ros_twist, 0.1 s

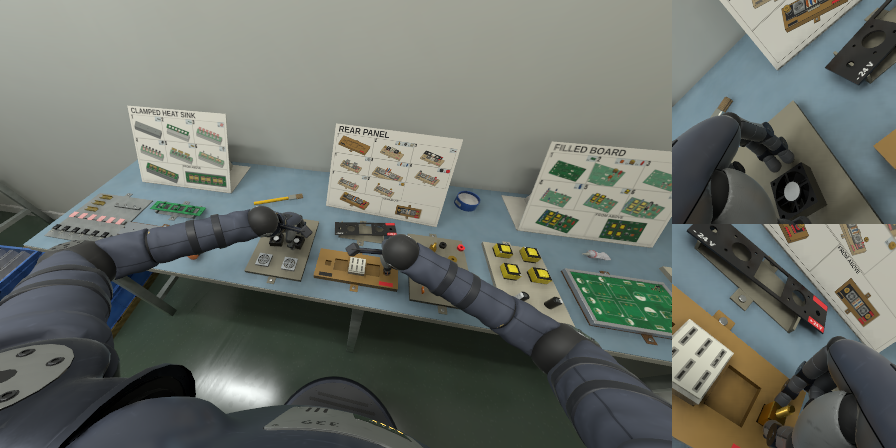R 488 -68 840, -10 -11 -99, 99 2 -10, 5, tips 16 32 124, 16 60 125, 7 45 63, -10 42 56, -22 41 51. L 538 229 840, 0 0 -100, -100 8 0, 49, tips 15 -15 125, 24 -79 126, 6 -79 126, -10 -40 66, -21 -40 59. Base. Camera 127 15 1427, 64 13 -76, 19 -98 0

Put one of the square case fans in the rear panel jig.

right_twist: {linear: {x: 0.004, y: 0.005, z: -0.008}, angular: {x: 0.10, y: -0.07, z: 0.00}}
right_gripper: {position: 0.000}
right_thumb: {thumb_x: 0.000, thumb_y: 0.000, thumb_z: 0.000}
right_index: {index_x: 0.000, index_y: 0.000, index_z: 0.000}
right_middle: {middle_x: 0.000, middle_y: 0.000, middle_z: 0.000}
right_ring: {ring_x: 0.000, ring_y: 0.000, ring_z: 0.000}
right_little: {little_x: 0.000, little_y: 0.000, little_z: 0.000}
left_twist: {linear: {x: -0.001, y: 0.004, z: -0.009}, angular: {x: 0.00, y: 0.00, z: 0.00}}
left_gripper: {position: 0.041}
left_thumb: {thumb_x: 0.001, thumb_y: -0.024, thumb_z: 0.000}
left_index: {index_x: 0.000, index_y: 0.025, index_z: 0.000}
left_middle: {middle_x: 0.000, middle_y: 0.025, middle_z: 0.000}
left_ring: {ring_x: 0.000, ring_y: 0.000, ring_z: 0.000}
left_little: {little_x: 0.000, little_y: 0.000, little_z: 0.000}
cmd_vel: {linear: {x: 0.000, y: 0.000}, angular: {z: 0.00}}
